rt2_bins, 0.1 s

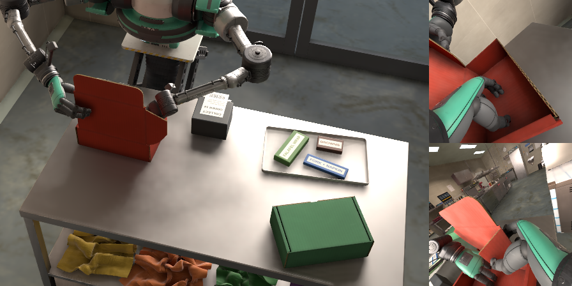R 573 -49 169, -11 90 -42, 99 13 1, 37, tips 14 15 124, 24 68 125, 6 67 125, -10 40 66, -22 39 60. L 516 82 17, 1 0 -100, -1 100 0, 49, tips 14 -15 124, 24 -80 125, 6 -80 125, -10 -41 66, -21 -39 60. Base. Camera 1796 602 1474, -67 -14 -73, -25 97 5

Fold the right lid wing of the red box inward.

0 129 129 129 127 129 127 169 128 128 128 128 127 128 128 127 128 128 128 128 128 128 128 128 128 128 128 128 128 111 128 128 128 128 128 128 128 128 128 128 128 128 128 128 128 128 128 128
